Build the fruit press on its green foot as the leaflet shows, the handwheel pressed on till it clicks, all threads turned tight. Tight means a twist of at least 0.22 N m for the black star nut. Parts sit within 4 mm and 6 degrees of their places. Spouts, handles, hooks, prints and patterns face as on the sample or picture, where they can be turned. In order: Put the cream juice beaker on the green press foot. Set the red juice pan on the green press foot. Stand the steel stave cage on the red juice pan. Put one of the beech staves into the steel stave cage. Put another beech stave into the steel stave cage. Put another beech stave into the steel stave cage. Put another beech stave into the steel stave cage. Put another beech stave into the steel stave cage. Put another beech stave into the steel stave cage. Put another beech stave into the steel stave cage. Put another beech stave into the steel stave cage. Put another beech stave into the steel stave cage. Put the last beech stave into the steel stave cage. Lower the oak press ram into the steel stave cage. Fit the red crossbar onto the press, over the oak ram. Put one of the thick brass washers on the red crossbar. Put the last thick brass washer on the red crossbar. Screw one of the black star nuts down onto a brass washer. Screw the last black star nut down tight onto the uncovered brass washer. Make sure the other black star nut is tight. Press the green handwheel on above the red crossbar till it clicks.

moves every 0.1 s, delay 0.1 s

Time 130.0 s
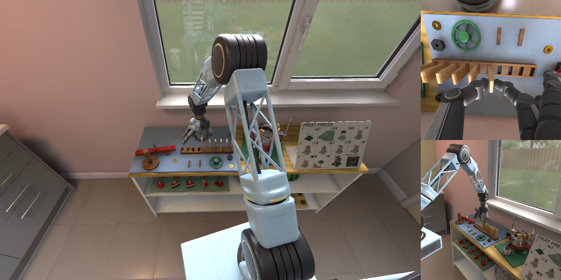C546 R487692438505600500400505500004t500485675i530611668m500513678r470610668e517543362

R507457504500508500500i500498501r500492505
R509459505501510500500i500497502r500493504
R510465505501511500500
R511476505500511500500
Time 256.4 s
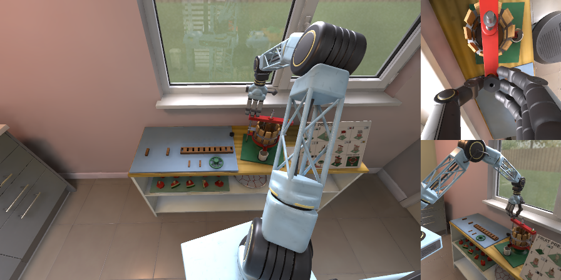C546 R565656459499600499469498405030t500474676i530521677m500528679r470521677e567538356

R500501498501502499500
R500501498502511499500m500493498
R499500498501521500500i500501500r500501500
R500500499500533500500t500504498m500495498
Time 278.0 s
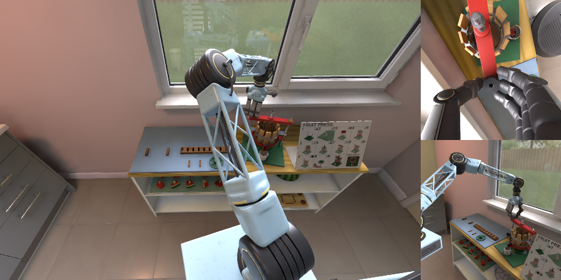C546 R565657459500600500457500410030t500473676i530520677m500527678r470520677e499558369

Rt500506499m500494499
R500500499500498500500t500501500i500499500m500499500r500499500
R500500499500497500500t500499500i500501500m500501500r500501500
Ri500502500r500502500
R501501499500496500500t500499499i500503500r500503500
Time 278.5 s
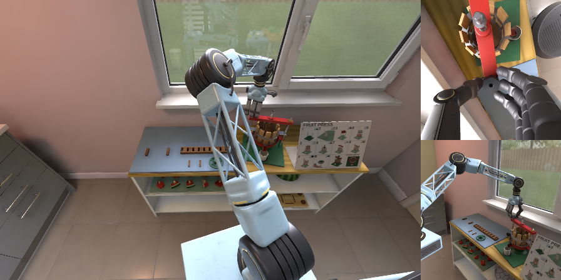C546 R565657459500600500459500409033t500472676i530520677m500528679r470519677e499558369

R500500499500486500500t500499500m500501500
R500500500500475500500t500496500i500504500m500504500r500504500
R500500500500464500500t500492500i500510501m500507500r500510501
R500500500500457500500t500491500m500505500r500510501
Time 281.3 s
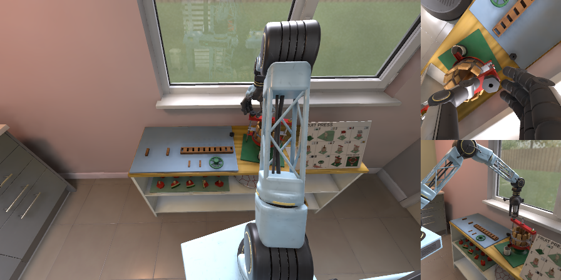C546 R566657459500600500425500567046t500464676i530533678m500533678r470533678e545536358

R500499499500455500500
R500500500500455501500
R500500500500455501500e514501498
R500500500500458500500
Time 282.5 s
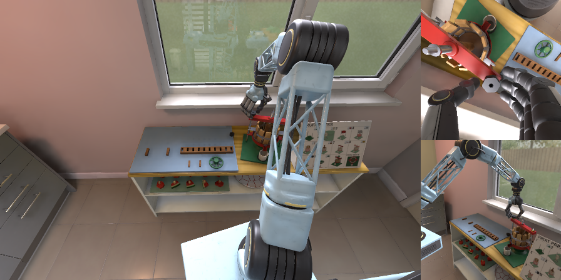C546 R566657459500600500409500459045t500464676i530533678m500533678r470533678e557536356

R499500500
Rt500506500i500495500m500495500r500495500
Rt500506500i500495500m500495500r500495500
R500500500500502500500t500502500i500499500m500499500r500499500
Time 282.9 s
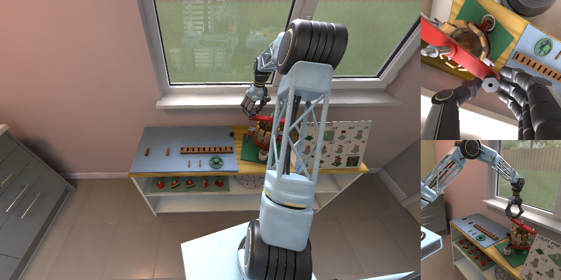C546 R565657459500600500408500461034t500470676i530527678m500527678r470527678e556536356

R500500500500511500500t500509497i500497499m500497499r500497499
R500500500500522500500t500517494i500493498m500492498r500493498
R500500500500534500500t500524490i500490496m500488496r500490496
R499500500500542500500t500521491i500492497r500492497
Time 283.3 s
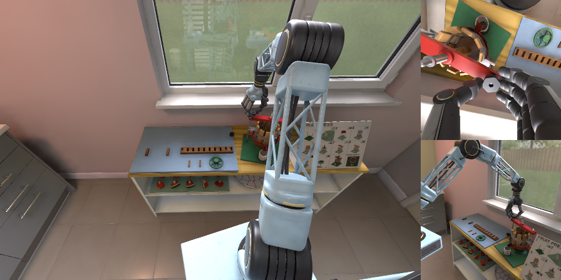C546 R566657459500600500401500483030t500474675i530522677m500527678r470522677e555536356

R498499499500545500500t500521492i500493498m500484495r500493498
R497499500500546500500t500519493i500497500r500497500
R497499500500546499500t500518494
R497499501500546499500t500516494i500501501m500484496r500501501
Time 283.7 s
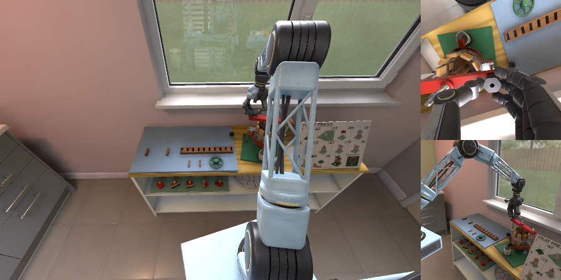C546 R566657459499600500413500549029t500476675i530514674m500528678r470514674e549536357

R497499501500546500500t500514495i500502501m500486497r500502501
R497500501500546500500t500512496i500503501m500489498r500503501
R498500502500546499500t500509497i500504501m500491498r500504501
R498500502500546499500t500508497i500504501r500504501
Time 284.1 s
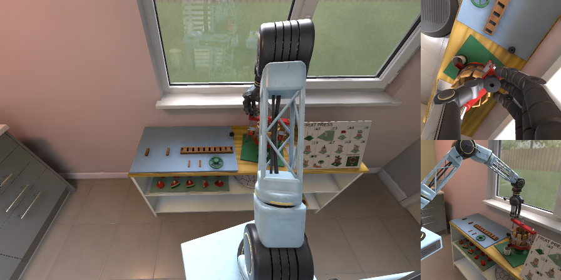C546 R566657458500600500464500593030t500475675i530516675m500528678r470516675e542536358

R498500502500546500500t500508498m500490498e479504504
R499500501500546500500t500510497
R499500501500546500500t500514496i500499500m500489497r500499500
R499500501500546500500
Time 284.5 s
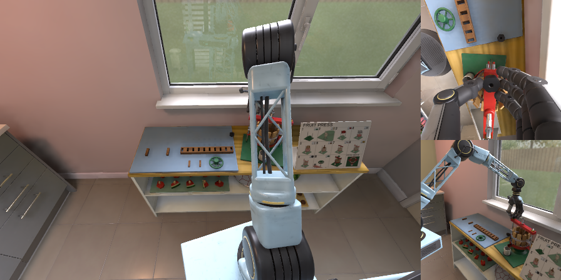C546 R566657459500600500539500592030t500473676i530519676m500527678r470519676e532538360

R499500501500546500500i500498500m500489497r500498500
R500500502500546499500t500513496i500499500r500499500
R500500502500546499500t500510496i500501500m500491497r500501500
R501500501500546500500t500509498m500491498
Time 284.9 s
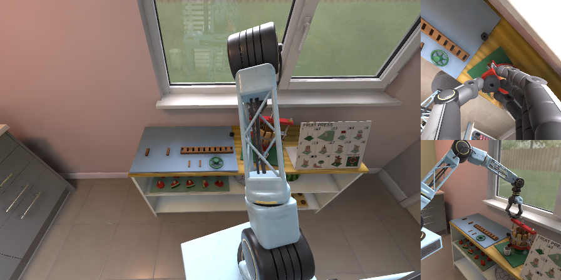C546 R565657459500600500584500554030t500474676i530518676m500527678r470518676e526540361

R501500501500546500500t500508498i500502501m500492498r500502501
R501500501500546500500t500507498m500490498
R501500501500546500500e480511505
R501500500500547500500t500507498i500501500m500492498r500501500
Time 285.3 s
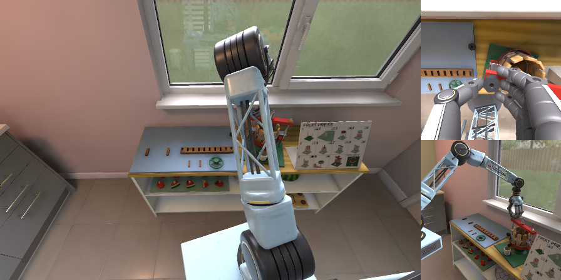C546 R565657459500600500599500488031t500474676i530520677m500528678r470520677e519543363

R501500500500547499500t500506498i500501500m500493498r500501500
R501500500500546499500t500505498
R501500500500545500500i500501500m500492498r500501500
R501501500500545500500t500507498
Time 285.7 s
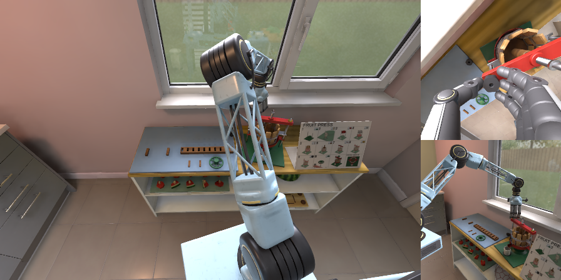C546 R565657459500600500568500427031t500473676i530521677m500528678r470521677e511547365

R501500500500546500500t500509498i500499500m500490498r500499500
R501500499500546500500t500512496i500497499m500490497r500497499
R501501499500545500500m500489497e483516506
R501500499500543500500t500511497
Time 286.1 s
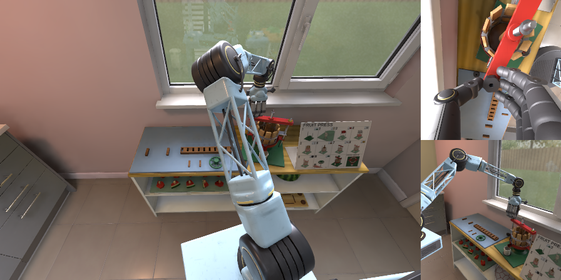C546 R565657459500600501506501400030t500473676i530520677m500527678r470520677e505552367

R500500499499537500500t500510497i500500501m500490497r500500501
R500500499499527500500t500509498m500491498
R500500499500514499500t500508498i500501501r500501501
Rt500507498i500501500m500492498r500501500
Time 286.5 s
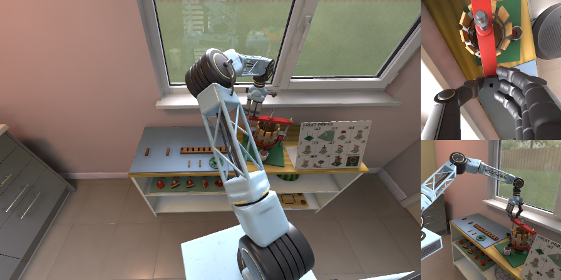C546 R565657459500600500459500409030t500474676i530519677m500527679r470519677e499558369

R500500499500500500500t500505499i500502500m500493498r500502500
Rt500504499i500503500m500494498r500503500
Rt500502499i500502500m500496499r500502500
R500501499500498500500t500501500i500499500m500499500r500499500
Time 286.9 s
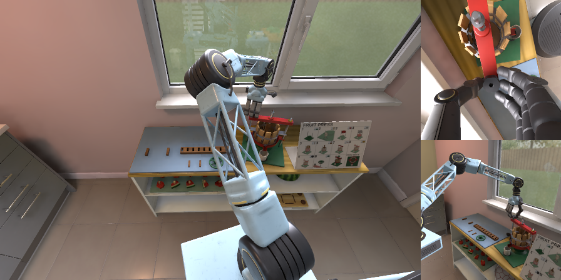C546 R565657459500600500457500410031t500473676i530521677m500527678r470521677e499558369

R500501499500497500500t500501500m500501500
Rt500500499i500499500r500499500
R500500500500497500500t500500499i500501500m500501500r500501500
R500500500500488500500t500499500i500502500m500502500r500502500
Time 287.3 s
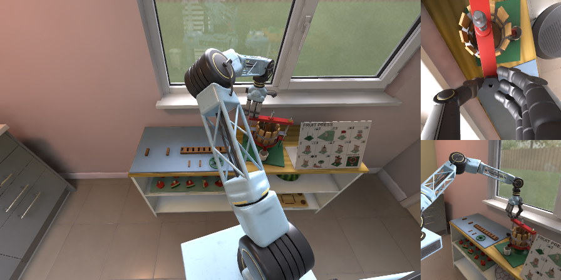C546 R565657459500600500461500408034t500471676i530521677m500528679r470521677e499558369

R500500500500476500500t500497500i500504500m500504500r500504500
R500499499500465500500t500493500i500509501m500506500r500509501
R500499500500458501500i500510501m500506500r500510501e512489497
R500499500500455500500m500503500
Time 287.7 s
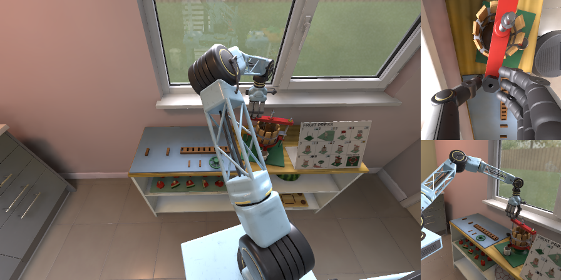C546 R565657459500600500500500400042t500467676i530527678m500533679r470527678e502555367

R500501500500455500500i500505500m500500499
R500500500500455500500r500502500
R500499500500454500500
R499499500500454500500m500499500r500501500
